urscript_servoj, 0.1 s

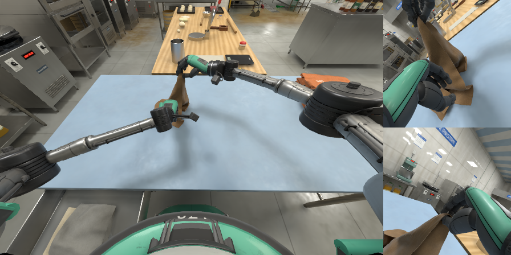R joints 82 22 -91 54 -1 35 86, 657 52 1016, 21 70 -68, 36 59 72, 0, tips 16 44 122, 21 56 125, 4 55 124, -12 52 122, -28 54 110. L joints 51 39 -71 112 4 -73 75, 527 78 882, 29 0 -96, -96 -2 -29, 22, tips 15 -29 124, 21 -66 125, 4 -66 125, -12 -67 122, -27 -69 110. Torso joints 286. Base. Head 0 48. Camera 113 0 1333, 61 0 -80, 0 -100 0
servoj([1.4227, 0.3826, -1.5857, 0.9440, -0.0090, 0.6029, 1.4928]) # right
rq_move(255) # right
set_thumb([0.016, 0.044, 0.122]) # right
set_index([0.021, 0.056, 0.125]) # right
set_middle([0.004, 0.055, 0.124]) # right
set_ring([-0.012, 0.052, 0.122]) # right
set_little([-0.028, 0.054, 0.110]) # right
servoj([0.8864, 0.6814, -1.2435, 1.9529, 0.0694, -1.2724, 1.3108]) # left
rq_move(196) # left
set_thumb([0.015, -0.029, 0.124]) # left
set_index([0.021, -0.066, 0.125]) # left
set_middle([0.004, -0.066, 0.125]) # left
set_ring([-0.012, -0.067, 0.122]) # left
set_little([-0.027, -0.069, 0.110]) # left
set_torso([0.286])
set_base([0.000, 0.000, 0.0000])
set_head([-0.0004, 0.8378])

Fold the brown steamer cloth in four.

servoj([1.4212, 0.3814, -1.5853, 0.9420, -0.0086, 0.6041, 1.4917]) # right
set_thumb([0.017, 0.053, 0.118]) # right
set_index([0.020, 0.048, 0.122]) # right
set_middle([0.004, 0.054, 0.123]) # right
servoj([0.8720, 0.6276, -1.2732, 1.9033, -0.0148, -1.3282, 1.3974]) # left
rq_move(188) # left
set_thumb([0.015, -0.026, 0.124]) # left
set_index([0.020, -0.067, 0.125]) # left
set_middle([0.004, -0.067, 0.126]) # left
set_little([-0.027, -0.070, 0.110]) # left
